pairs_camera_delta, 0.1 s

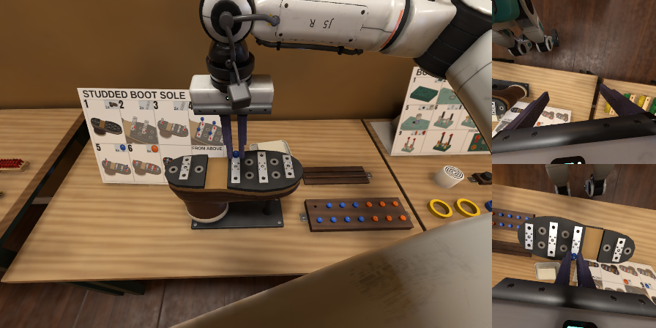R -22 -28 450, 0 61 79, -100 2 -1, 13. L -453 66 227, 0 62 79, -95 24 -19, 128. Base. Head -18 52. Camera 1308, 0 -62 -79

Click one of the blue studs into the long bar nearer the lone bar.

R: rotation rx=-0.1 ry=+0.0 rz=+0.0 grip=+13 | L: position x=+0 y=-1 z=+0 | base forward=+0 left=+0 turn_left=+0.0 | head pan=+0.1 tilt=+0.0
